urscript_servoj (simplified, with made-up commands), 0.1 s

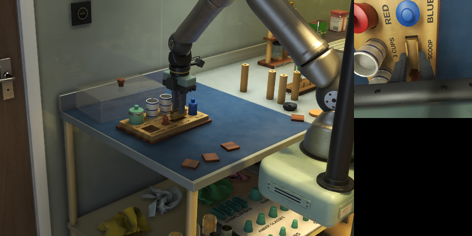R joints -19 41 -18 98 17 44 81, 581 52 65, 0 0 -100, -100 -2 0, 19. Torso joints 474. Camera -627 1219 738, 66 -64 -39, -68 -73 3
servoj([-0.3233, 0.7176, -0.3110, 1.7030, 0.2917, 0.7672, 1.4211])
rq_move(210)
set_torso([0.474])

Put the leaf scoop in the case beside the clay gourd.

servoj([-0.3192, 0.7339, -0.3051, 1.7056, 0.2977, 0.7482, 1.4158])
rq_move(220)
